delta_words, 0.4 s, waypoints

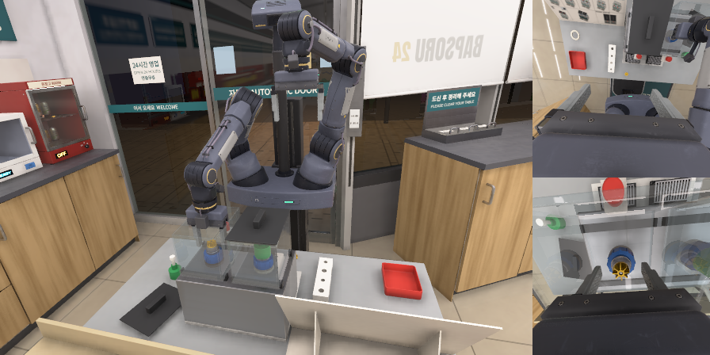R -201 502 753, -1 100 0, 97 1 -25, 72. L 78 150 821, 0 100 0, -96 0 26, 110. Base. Camera 1460, -3 37 93, 100 7 0

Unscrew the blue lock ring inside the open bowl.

R down 29 B500500500
